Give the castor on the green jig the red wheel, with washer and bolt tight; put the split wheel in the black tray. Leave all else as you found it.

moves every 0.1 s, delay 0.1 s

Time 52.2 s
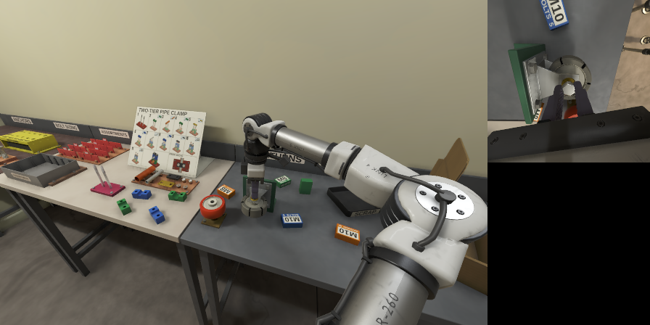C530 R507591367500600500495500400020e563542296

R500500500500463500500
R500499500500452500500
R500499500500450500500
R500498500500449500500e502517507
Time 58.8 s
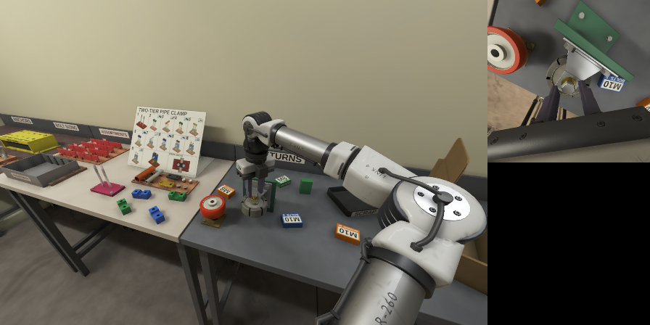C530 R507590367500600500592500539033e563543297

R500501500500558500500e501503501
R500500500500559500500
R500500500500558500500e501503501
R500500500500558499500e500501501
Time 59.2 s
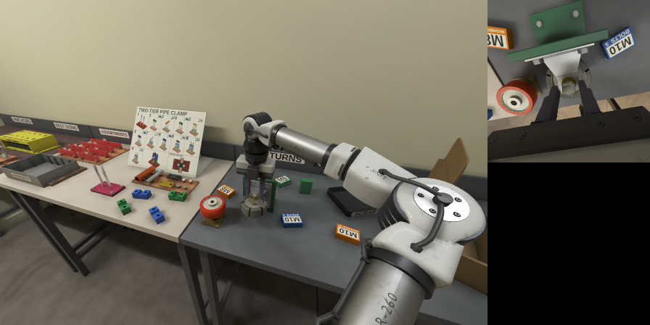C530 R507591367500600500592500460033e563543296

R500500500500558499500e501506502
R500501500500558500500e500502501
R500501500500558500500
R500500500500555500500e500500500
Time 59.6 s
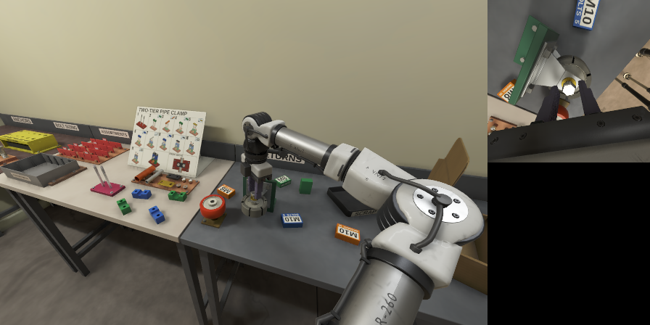C530 R507591367500600500535500406033e564544297

R500499500500536500500
R500500501500515500500e502508503
hold
R500500500500500500467
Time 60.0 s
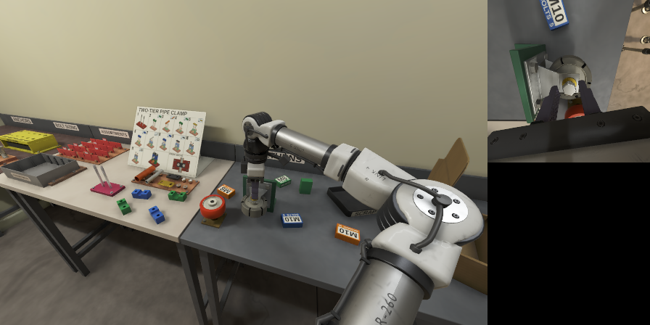C530 R507591367500600500493500400033e564544297

hold
hold
hold
hold
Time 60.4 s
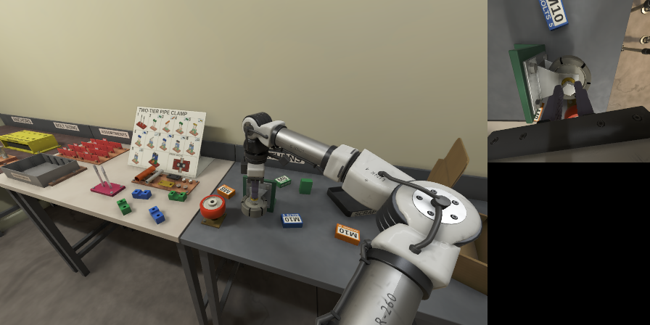C530 R507591367500600500494500400021e564545297

hold
R500500500500497500500
R500500500500480500500
R500499501500462500500
R500499500500452500500
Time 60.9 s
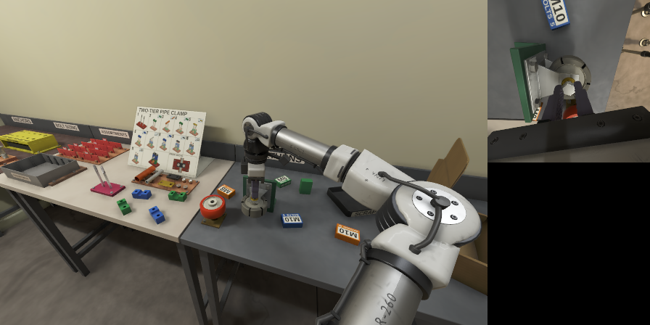C530 R507591367500600500503500400020e564546297

R500499500500450500500
R500498500500450500500
R500498500500450501500
R500498500500449501500
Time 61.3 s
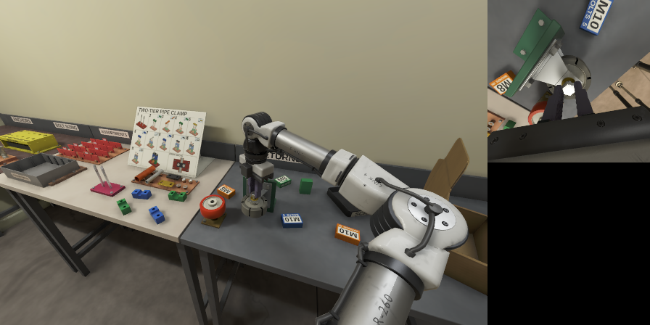C530 R507591367500600500565500424020e565551299

R500498500500449500500e500500500
R500499500500450500500
R500499500500453500500
R500500500500469500500
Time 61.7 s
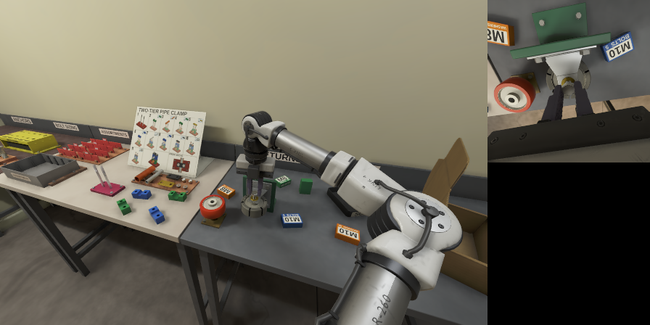C530 R507590367500600500599500484020e565552300

R500500500500487500500
hold
hold
hold
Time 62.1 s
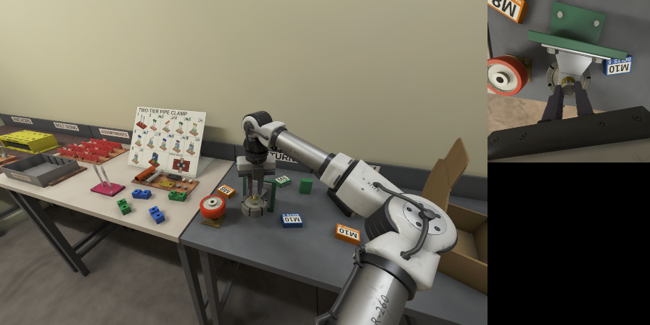C530 R507590367500600500599500512020e565554301

R500491500
R500483500
R499476500
R500475500
R500473500
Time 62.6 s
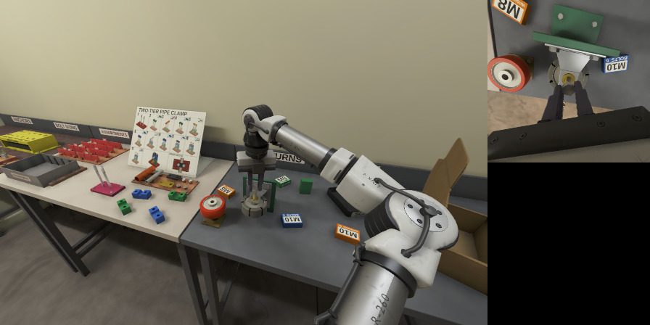C530 R507585367500600500599500512020e564551301

R502474499
R507474496500501500500
R516476492500503500500
R530484483500507500500
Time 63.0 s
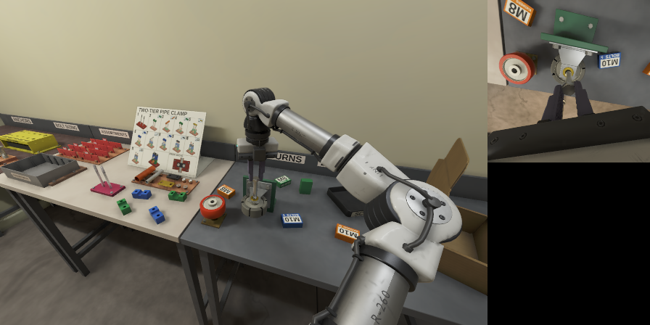C530 R508574367500600500599500511020e562546300

R542495477500510500500
R547508474500510500500e528500458
R543519476500509500500e525499457
R530534483499507500500e521507467
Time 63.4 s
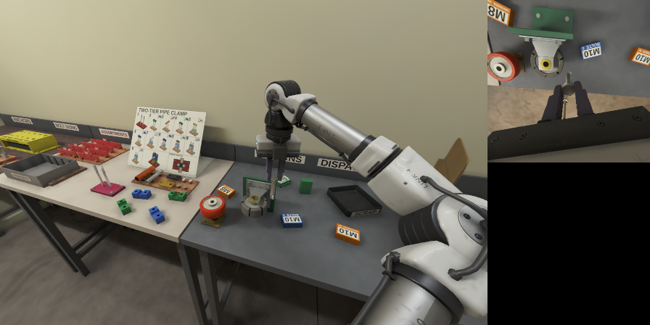C530 R522571359500600500600500500020e570545288

R516546491
R506553497500501500500
R501552499
R500543499
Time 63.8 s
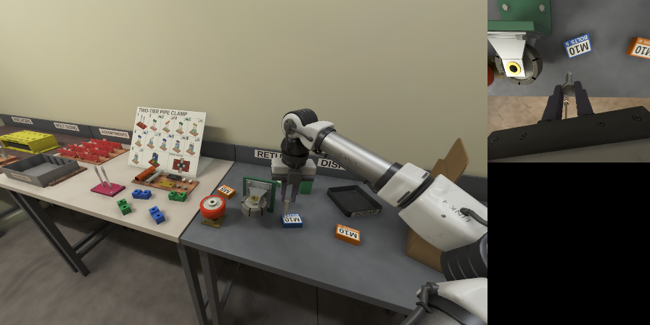C530 R531588354500600500600500494020e577551278

R500533500
R500521500
R499513500
R500508500
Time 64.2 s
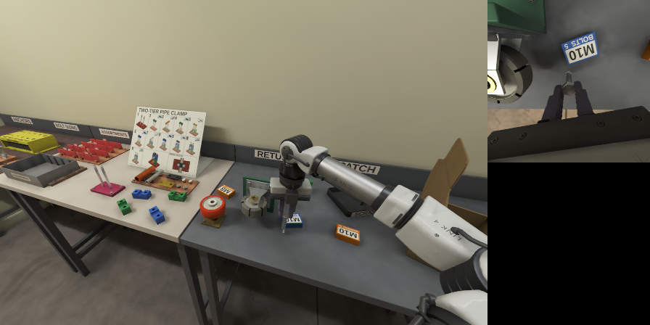C530 R531603354500600500600500493020e580557278

R500506500
R500503500
hold
hold
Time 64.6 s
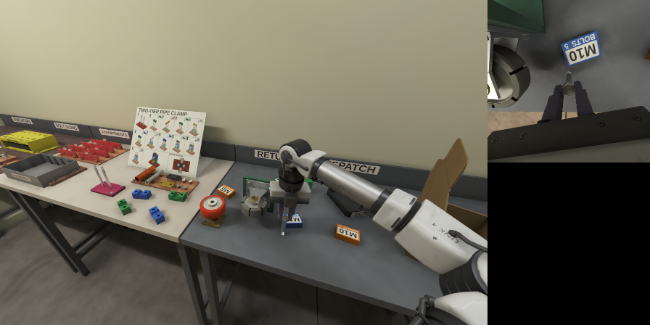C530 R531605354500600501600500493020e580559278

R500501500
R500501500499500500529
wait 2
R500500500
hold
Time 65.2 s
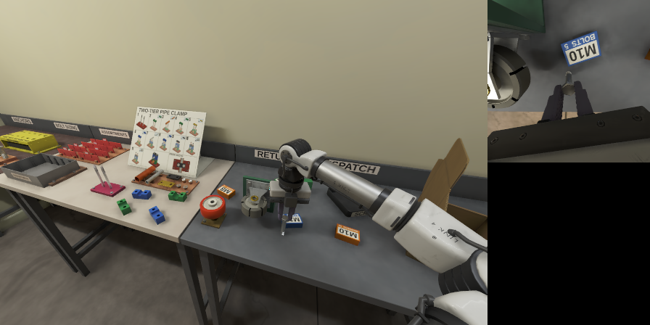C530 R531605354500600500600500493024e580558278

hold
R500500500
hold
hold
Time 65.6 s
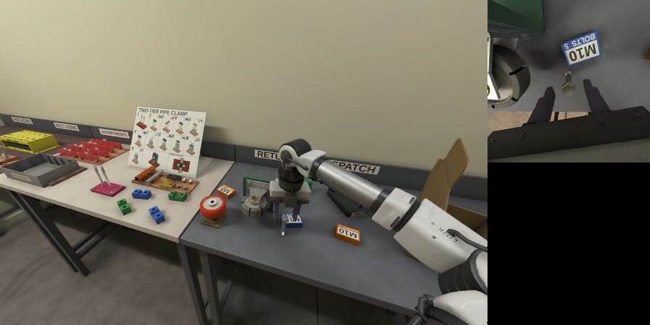C530 R531605354500600500600500493049e580558278

R500491500
R500480500
R500466500
R498458501501500500540
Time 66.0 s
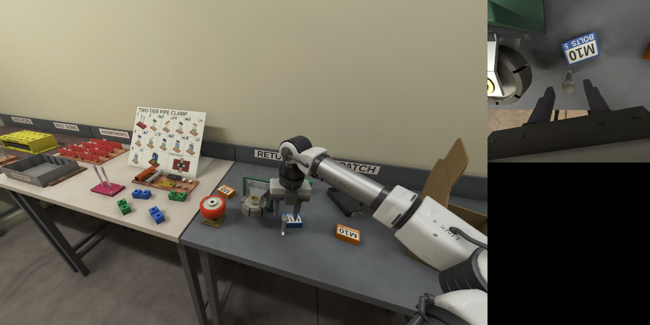C530 R531601354500600500600500493049e579557278

R490456505506500500540
R479462509511500499540
R470476513515500499540
R464489516518500499540
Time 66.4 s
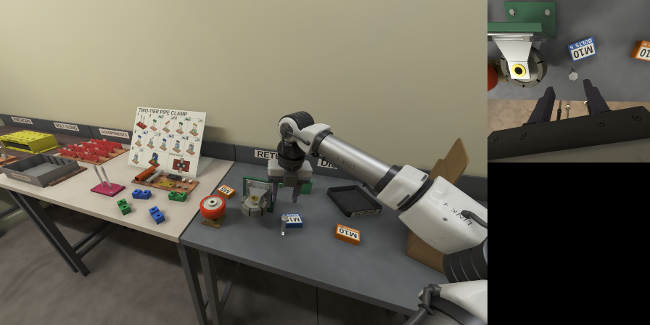C530 R527585356500600507600500493049e577549278

R462497518519500499540e496499507
R463498517519500499535e495499509
R470499513516500499500
R479499509512500499500
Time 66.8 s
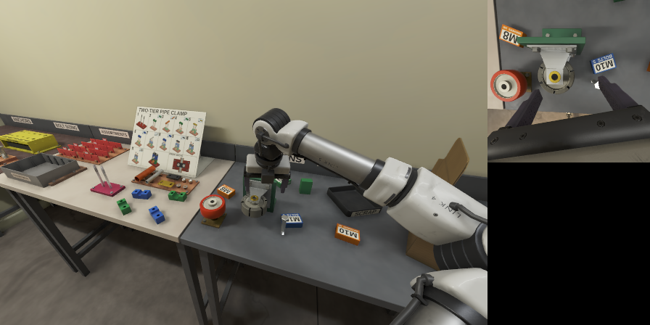C530 R512582362502595532600500493104e575546281

R489500505
R496500502502500500500
hold
hold
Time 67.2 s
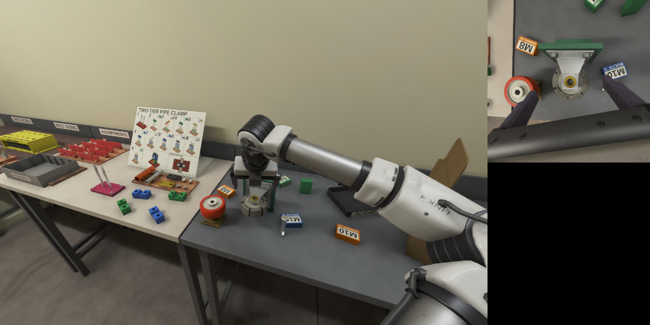C530 R506581365503591542600500493110e573545283

R500510502
R500520504
R500531506
R500535506
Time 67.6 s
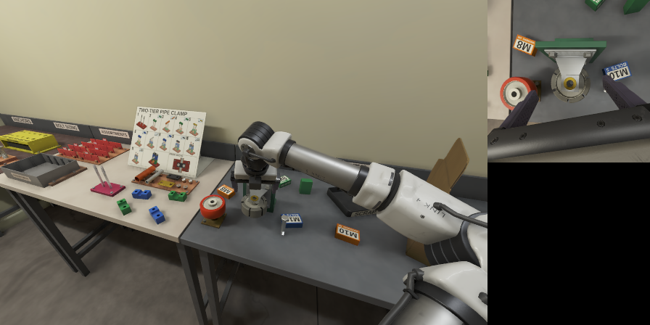C530 R506587366503591542600500493110e574547283

R499538506
R500537506
R500532505
R500524504
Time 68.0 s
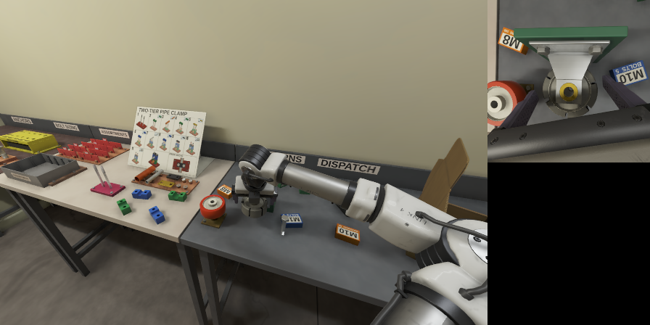C530 R507602368503591542600500493110e575553285

R499513502
hold
R500500500
R501500500500500500494
hold
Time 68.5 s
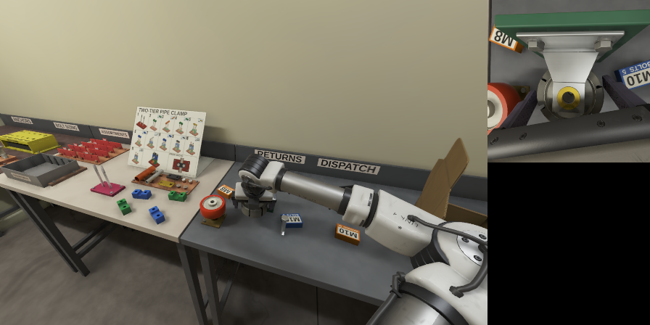C530 R506606369503591542600500493110e575556287

R500500500500500500494
hold
R500499500500500500494
hold
